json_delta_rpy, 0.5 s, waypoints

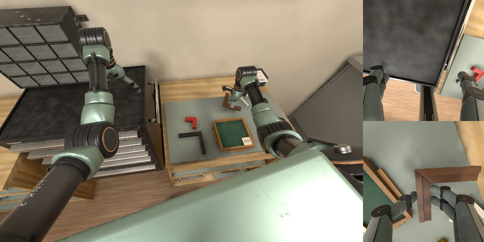R 548 -470 891, 3 -2 -100, 79 -61 3, 20, tips 0 -18 144, 12 19 146, -12 19 146. L 639 92 1082, 0 0 -100, 0 -100 0, 126, tips 0 75 145, 12 -74 147, -12 -74 147. Base. Camera 123 -23 1556, 52 -17 -84, -31 -95 0

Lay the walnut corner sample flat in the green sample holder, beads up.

{"right": {"position": {"x": -110.9, "y": 53.9, "z": 10.7}, "rotation": {"roll": -0.1, "pitch": -0.2, "yaw": -40.3}, "grip": 0.04, "thumb": {"thumb_x": 0.0, "thumb_y": 19.7, "thumb_z": -9.0}, "index": {"index_x": 0.0, "index_y": -16.8, "index_z": -6.0}, "middle": {"middle_x": 0.0, "middle_y": -16.8, "middle_z": -6.0}}, "left": {"position": {"x": -0.5, "y": 0.0, "z": 0.3}}, "base": {"forward": 0.1, "left": 0.0, "turn_left": 0.0}}
